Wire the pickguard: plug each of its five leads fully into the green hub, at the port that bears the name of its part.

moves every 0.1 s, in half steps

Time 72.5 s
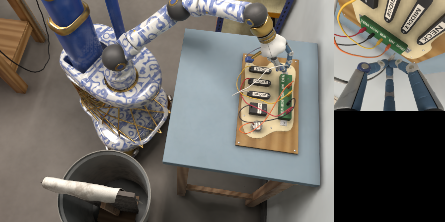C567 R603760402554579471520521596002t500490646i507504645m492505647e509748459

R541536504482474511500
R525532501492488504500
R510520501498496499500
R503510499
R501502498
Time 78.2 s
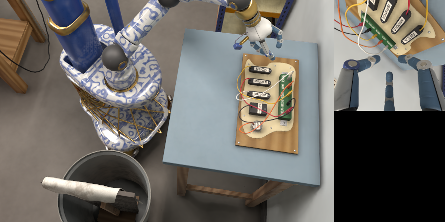C567 R588750415556578473507527596049t500466646i528516646m472516646e498743473

R460458521e475480513
R469466518i502501500e481484509
R480478510e488490505
R490490505
hold
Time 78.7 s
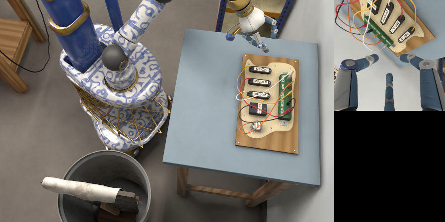C567 R582744418556579473507527596055t500464646i531518646m469518646e493740475

hold
R498500499
hold
R500498500
hold
hold
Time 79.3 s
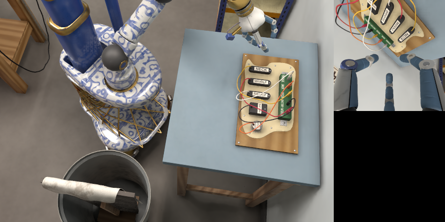C567 R582744418556579473507527596055t500464646i531518646m469518646e493739475

hold
hold
hold
hold
hold
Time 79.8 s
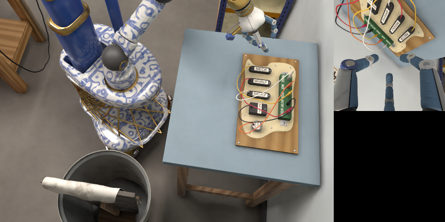C567 R582744418556579473507527596055t500464646i531518646m469518646e493739475

hold
hold
hold
hold
hold
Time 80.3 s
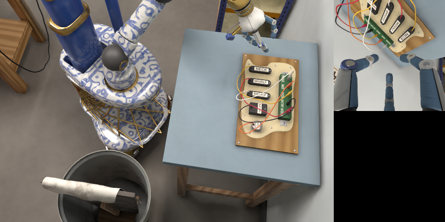C567 R582744418556579473507527596055t500464646i531518646m469518646e493739475

done
